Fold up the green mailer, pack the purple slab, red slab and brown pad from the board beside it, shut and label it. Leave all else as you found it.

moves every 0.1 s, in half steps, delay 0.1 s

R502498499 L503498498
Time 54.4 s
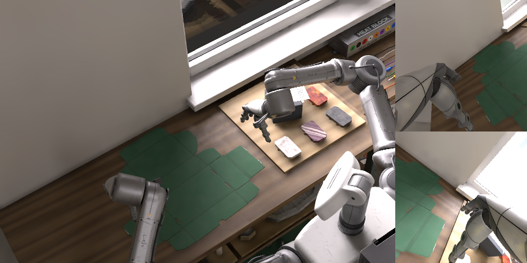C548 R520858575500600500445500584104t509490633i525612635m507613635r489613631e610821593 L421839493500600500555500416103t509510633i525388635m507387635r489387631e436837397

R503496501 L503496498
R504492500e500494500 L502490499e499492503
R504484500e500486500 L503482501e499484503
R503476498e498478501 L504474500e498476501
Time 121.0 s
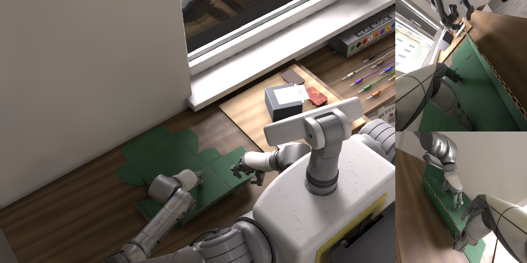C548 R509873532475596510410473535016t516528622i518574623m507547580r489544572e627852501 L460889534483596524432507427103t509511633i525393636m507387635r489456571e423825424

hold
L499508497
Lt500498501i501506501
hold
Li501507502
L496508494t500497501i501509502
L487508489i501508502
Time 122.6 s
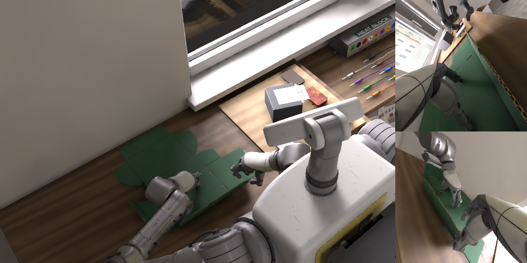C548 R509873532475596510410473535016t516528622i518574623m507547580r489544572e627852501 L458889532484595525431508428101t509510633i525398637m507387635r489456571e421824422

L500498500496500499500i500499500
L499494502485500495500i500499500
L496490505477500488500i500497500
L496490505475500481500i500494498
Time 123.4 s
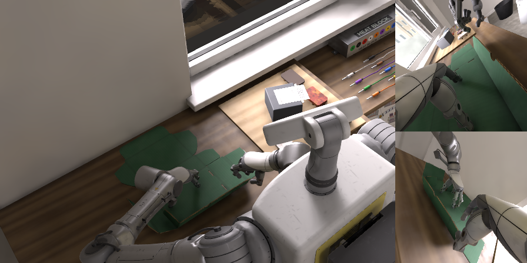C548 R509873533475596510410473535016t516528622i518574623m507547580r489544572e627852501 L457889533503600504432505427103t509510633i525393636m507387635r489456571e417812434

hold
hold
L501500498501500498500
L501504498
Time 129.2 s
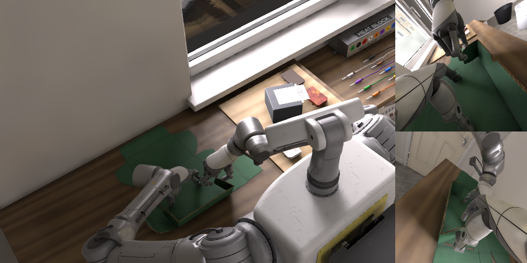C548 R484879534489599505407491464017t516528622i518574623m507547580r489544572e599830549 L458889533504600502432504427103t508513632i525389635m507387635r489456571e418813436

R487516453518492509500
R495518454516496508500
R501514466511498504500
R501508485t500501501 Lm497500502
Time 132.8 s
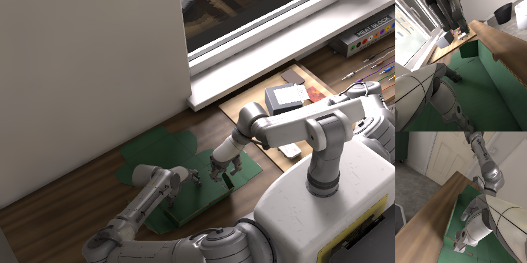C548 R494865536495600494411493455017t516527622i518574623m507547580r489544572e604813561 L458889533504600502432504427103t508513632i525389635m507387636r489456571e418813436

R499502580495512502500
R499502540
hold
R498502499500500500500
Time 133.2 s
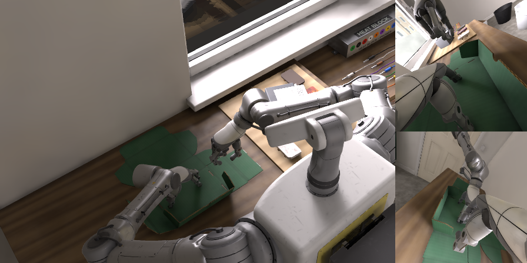C548 R494865547494599492409491460017t516527622i518574623m507547580r489544572e606810562 L458889533504600502432504427103t508513632i525389635m507387635r489456571e418813436

hold
hold
R499502527497504501500
R497506569495510502500 Lm497500502
R491516597492516504500
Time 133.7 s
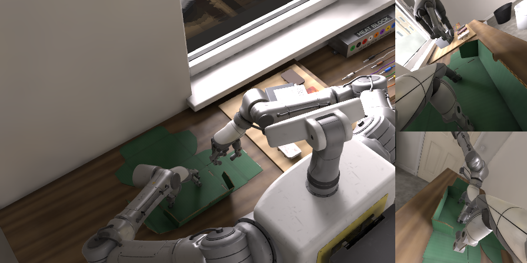C548 R494866550493599491408490462017t516527622i518574623m507547580r489544572e606809563 L458889533504600502432504427103t508513632i525389635m507387635r489456571e418813436

R484530598490518503500
R473548588492518504500
R462564571494516504500
R457572561494516506500
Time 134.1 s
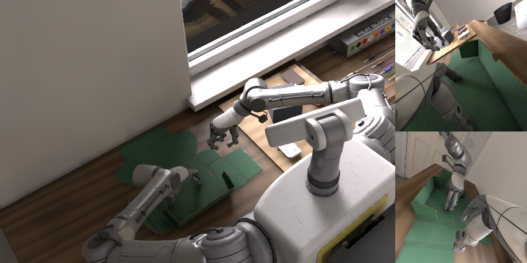C548 R490873569489598485405485474017t516527622i518574623m507547580r489544572e599812562 L458889533504600502432504427103t508513632i525389635m507387635r489456571e418813436

R454574558494516506500
R466558543497512503500 Lm497500503
R483530519
hold
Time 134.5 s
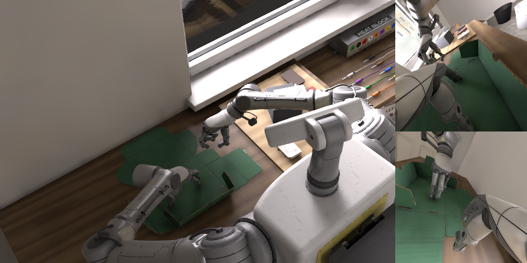C548 R482886579484597482403481484017t516527622i518574623m507547580r489544572e589818559 L458889533504600502432504427103t508513632i525389635m507387635r489456571e417813435

hold
hold
Lm496500501
hold
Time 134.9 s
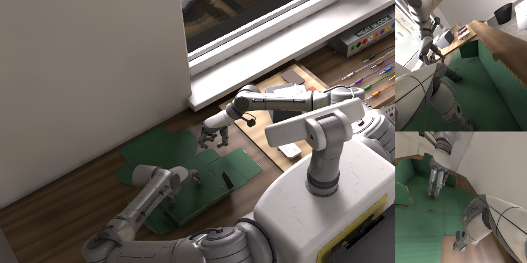C548 R482886579484597483403481484017t516527622i518574623m507547580r489544572e589818559 L458889533504600502432505427103t508513632i525389635m507387636r489456571e417813435

R497504503
R496504505
hold
hold
R502518501
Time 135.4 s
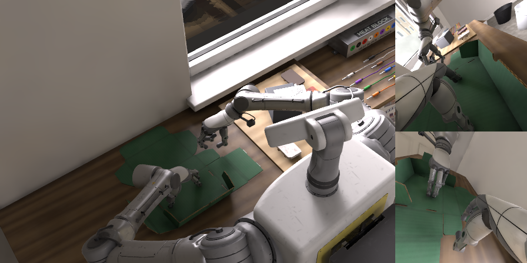C548 R481886580484597483403481484017t516527622i518574623m507547580r489544572e588818559 L458889533504600502432504427103t508513632i525389635m507387635r489456571e418813436

R502534501
R502534501498500499500
R499520502
R496510499
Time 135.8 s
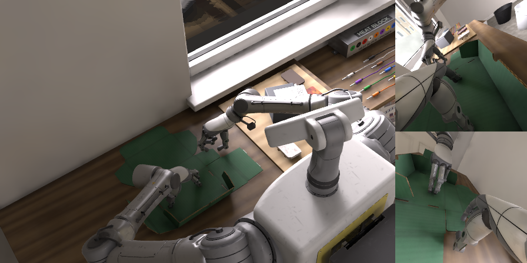C548 R482892580484597482403481484017t516527622i518574623m507547580r489544572e587821558 L458889533504600502432504427103t508513632i525389635m507387635r489456571e418813436

R494504498
R487504493
R482502490t500501501
R486502491
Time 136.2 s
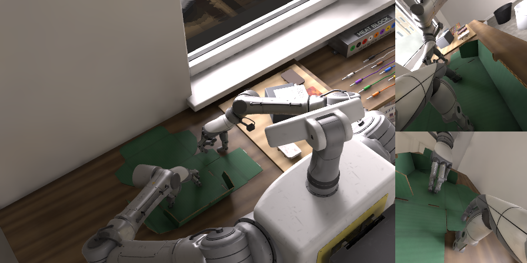C548 R480892579484597483403481484017t516527622i518574623m507547580r489544572e585821558 L458889533504600502432504427103t508513632i525389635m507387635r489456571e418813436

R492502493
R494498494 Lm497500502
R494490494t501505500
R494480494t501507499
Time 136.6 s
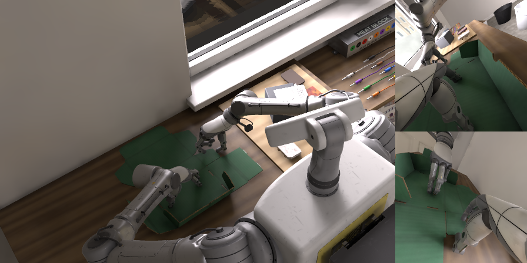C548 R479891578485597483403482484021t515523623i518574623m507547580r489544572e585821558 L458889533504600502432504427103t508513632i525389635m507388635r489456571e418813436

R492472493
R486468491t502509498
R481466487t502510498
R476466483t502511497
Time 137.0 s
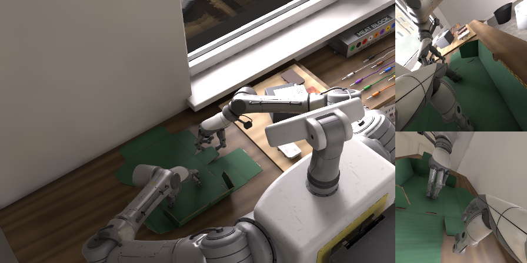C548 R478885578485597483403482484022t515522623i518574623m507547580r489544572e587818559 L458889533504600502432504427103t508513632i525389635m507388635r489456571e418813436

R470468477t502513497
R461474472 Lm497499502
R456484468t502513498
R454500467t502511500
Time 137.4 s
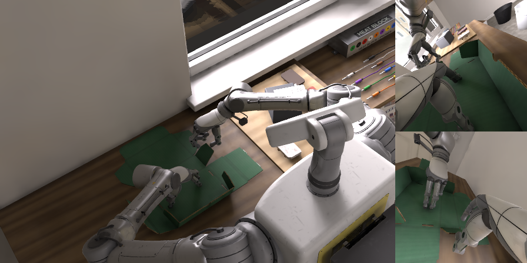C548 R473877573485597483403482484016t516528620i518574623m507547580r489544572e584816560 L458889533504600502432504427103t508513632i525389635m507387635r489456571e418813436

R458516468 Lm497499501
R459526466t500499502
R458532468t499493504
R458530470t498492504e463516485
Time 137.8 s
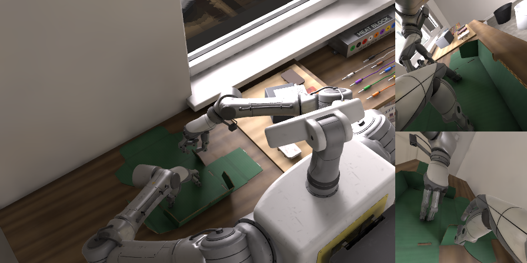C548 R464880566485597482403482484007t518537620i518574623m507547580r489544572e577820558 L458889533504600502432504427103t508513632i525389635m507387635r489456571e418813436

R463532474t499493503e465514484
R468540476t499493502e467516480 Lm497500502
R474542482t499495501
R484528490t499496500
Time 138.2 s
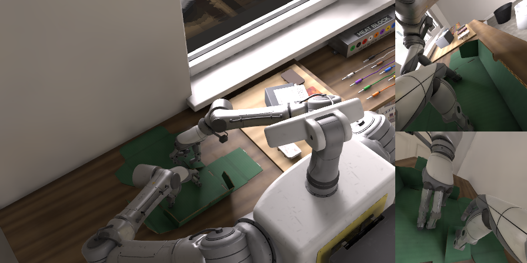C548 R457887561484597482403482484015t516529623i518574623m507547580r489544572e570823554 L458889533504600502432504427103t508513632i525389635m507387635r489456571e418812436

R496506499
R513476511
R526450522
R538444530
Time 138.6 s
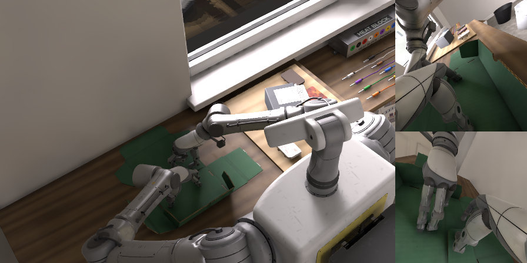C548 R458886561484597483403482484018t516526623i518574623m507547580r489544572e573821556 L458889533504600502432504427103t508513632i525389635m507387635r489456571e418812436

R547450536t500501499
R561456538499498502500t500502499
R574462537499494502500
R586480526498488499500
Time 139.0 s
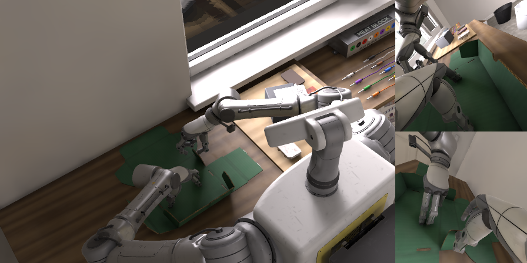C548 R469875568483597483403480483017t516527622i518574623m507547580r489544572e586816561 L458889533504600502432504427103t508513632i525389635m507387635r489456571e418812436

R593498514498482499500
R596510504498478499500
R595518502498476499500
R593530501498476499500
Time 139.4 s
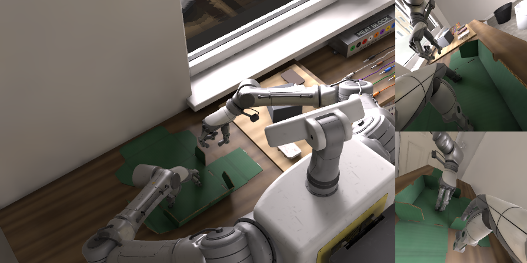C548 R489874571485597481406480471017t516527622i518574623m507547580r489544572e600813561 L458889533504600502432504427103t508513632i525389635m507387635r489456571e418812436

R589540502498476499500
R587548501498476499500 Lm497501502
R580548501497478501500e531504492
R551534499498486499500e517502495
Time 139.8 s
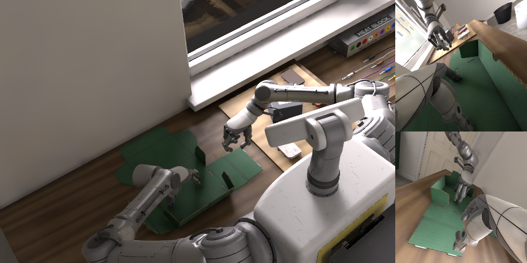C548 R508882570488597479413479456017t516527622i518574623m507547580r489544572e609814559 L458889533504600502432504427103t508513632i525389635m507387635r489456571e418813436

hold
hold
hold
R501524498
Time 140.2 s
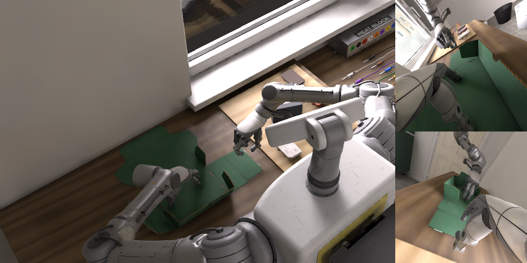C548 R512885570489597478415479452017t516527622i518574623m507547580r489544572e610814559 L458889533504600502432504427103t508513632i525389635m507387635r489456571e418813436

R504546495
R503542497
R498524499
R496510499
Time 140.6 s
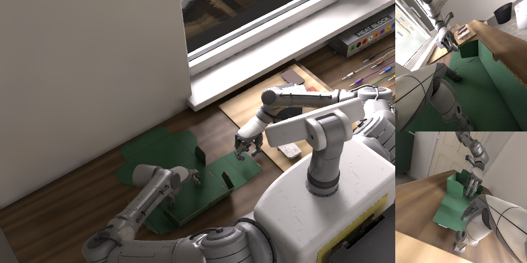C548 R513891570489597478415479452017t516527622i518574623m507547580r489544572e608818557 L458889533504600502432504427103t508513632i525389635m507387635r489456571e418813436

R494504498
R487504493 Lm497500503
R482504490t500500501
R484504490
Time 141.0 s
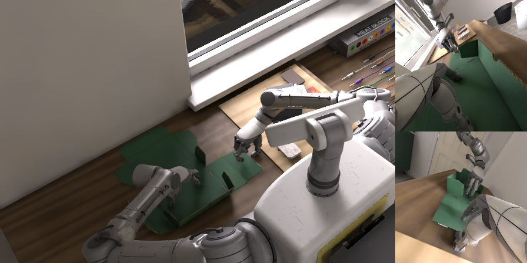C548 R511892569489597478414480452017t516527622i518574623m507547580r489544572e607818557 L458889533504600502432504427103t508513632i525389635m507387635r489456571e418813436

R490502492 Lm497500502
R491498495
R493490495497500501500t501505500 Lm497500501
R493478495t501507500
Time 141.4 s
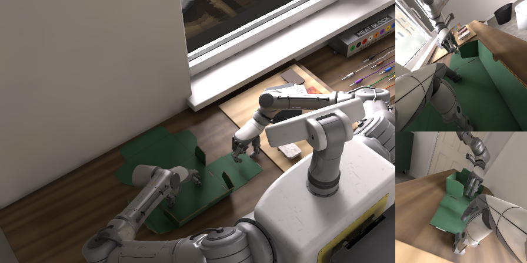C548 R510891568490597478414480452021t515523623i518574623m507547580r489544572e607818557 L458889533504600503432505427103t508513632i525389635m507388636r489456571e418813435

R491470495 Lm497499501
R486466491t502509498 L498534493
R481462487t502511498
R474462482497500503500t502512497e499486508
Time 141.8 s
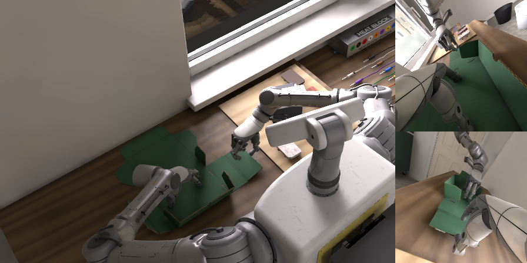C548 R509885567490597478414480453023t515521624i518574623m507547580r489544572e609815558 L458889533504600502432504427103t508513632i525389635m507388635r489456571e417813435

R471466479495500507500t503514497e498492506
R467472478494500511500t503515497
R464478475492500510500t503516497
R462490474t503515498
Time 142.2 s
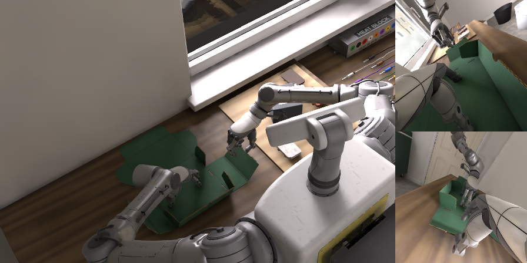C548 R505877564485596476415475454018t516526621i518574623m507547580r489544572e609814559 L458889533504600502432504427103t508513632i525389635m506388635r489456571e418813436

R464500475499500502500 L498534495
R478510477506500500500t500502501 L498536495
R491516482510500501500t499497503
R498514487508500501500t499494503
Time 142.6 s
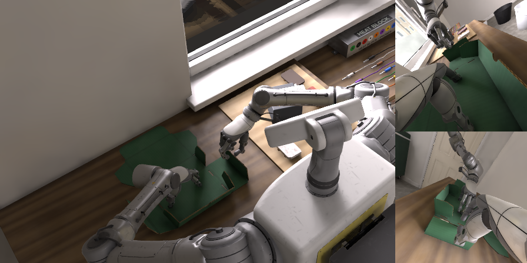C548 R499877560484596477415475453005t518539619i518574623m507547580r489544572e607815559 L458889533504600502432504427103t508513632i525389635m507387635r489456571e418813436

Rt499493503
Rt499494502
R497502501t499495502
Rt499496501
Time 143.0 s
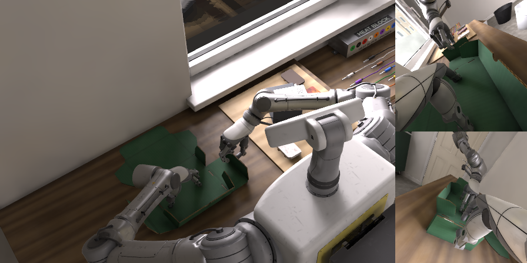C548 R499878559484597480415476453014t516530623i518574623m507547580r489544572e607816559 L458889533504600502432504427103t508513632i525389635m507387635r489456571e418813436

Lm497499501
hold
Rt500502499i500499500
R499502502503498499500i500496500
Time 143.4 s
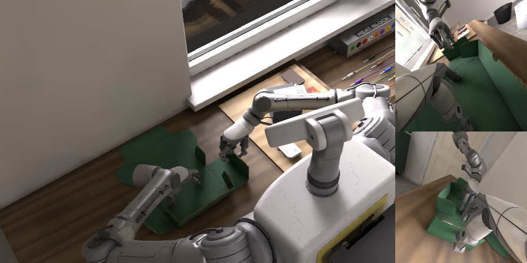C548 R499878559484597480415476453018t516526623i518574623m507547580r489544572e608816559 L458889533504600502432504427103t508513632i525389635m507387635r489456571e418813436

R499504502503498497500i500495500
R499504502503500497500i500495500 Lm497499502
R501504503505500498500i500495500
R501506503505500498500i500495500
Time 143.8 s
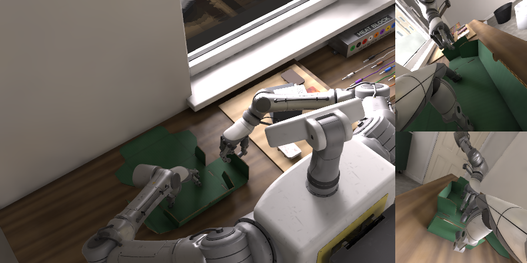C548 R500879559485597482415478452014t516528623i518569624m507547580r489544572e607815559 L458889533504600502432504427103t508513632i525389635m507387635r489456571e418813436

R501506503506500496500i500495500
R501506503506498496500i500495500
R501504503505498498500i500495500
R501504503505500498500i501495500
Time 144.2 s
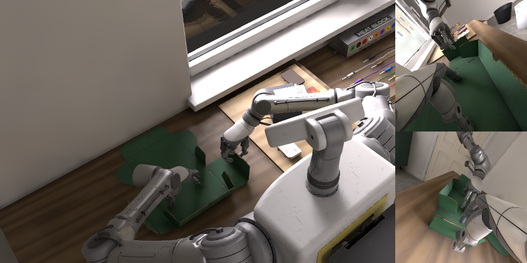C548 R500880560488598486415482450011t516528622i519563624m507547580r489544572e607814559 L458889533504600502432504427103t508513632i525389635m507387635r489456571e418813436

R501504503504500495500i501495500
R501506503504498495500i501495500 Lm497499502
R501506503505498498500t500503499i500499499
R501506503505500498500t500506499i500497498m500500498r500500498
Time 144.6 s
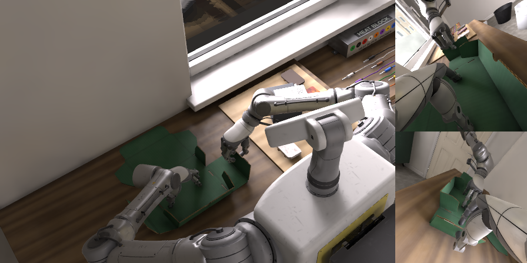C548 R501881560490599489415486449008t516528622i520557624m507547580r489544572e607814560 L458889533504600502432504427103t508513632i525389635m507387635r489456571e418813436

R501504503505500498500t501509498i501495496m500500496r500500497
R499504502506500496500t500509498i501493496r500500497
R499504502506500496500t500507498m500500496r500500497
R499506502503500497500t500507499i501495499m500500497r500500497
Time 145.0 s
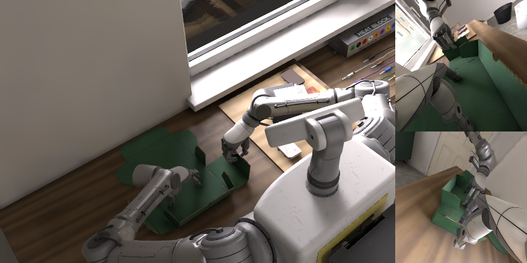C548 R502881561492599493415490448000t517535621i521552620m507547576r489544569e607813560 L458889533504600502432504427103t508513632i525389635m507387635r489456571e418813436

R501506503505498498500t500506499m500500497r500500497 Lm497499502
Rt500507499m500500497r500500497
Rt501509498i501494497m500500497r500501497
Rt501509498i501493497m500500497r500501497
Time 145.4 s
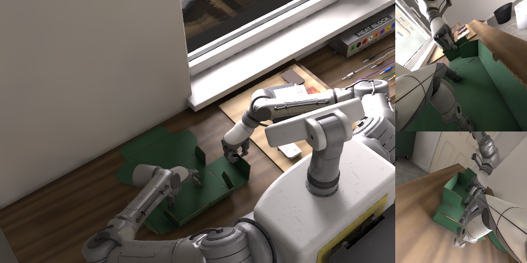C548 R502882561494600496415493447000t517536622i521551621m507547572r489544565e607813560 L458889533504600502432504427103t508513632i525389635m507387635r489456571e418813436

Rt501509497m500500497r500501497
R494488498505500493500t501509497i500493496m500501498
R487472493510500484500t501509497m500501498r500501498
R476458485514500477500
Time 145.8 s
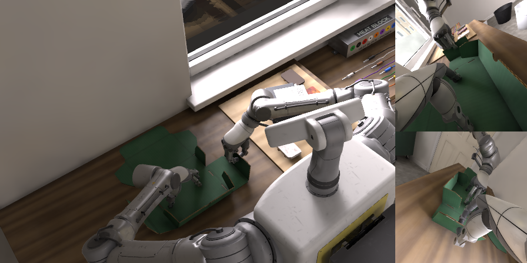C548 R502880561497600498415496447000t517536622i521551622m507547569r489545561e605811562 L458889533504600502432504427103t508513632i525389635m507387635r489456571e418813436

R467452478516500474500 Lm497499502
R457452470511500481500
R449454465
R442466460
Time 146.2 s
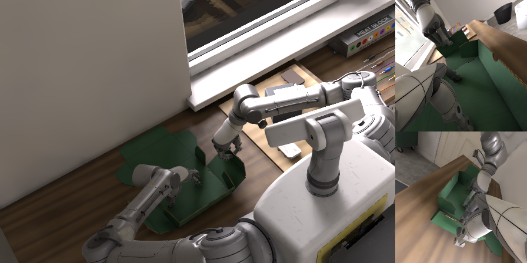C548 R495871556511599507416513448000t517537622i521551622m507548568r489546560e594808565 L458889533504600502432504427103t508513632i525389635m507387635r489456571e418813436

R439478457500500500500
R449490465
R467496478
R510502508t501510497i502490493m500501500r499501500
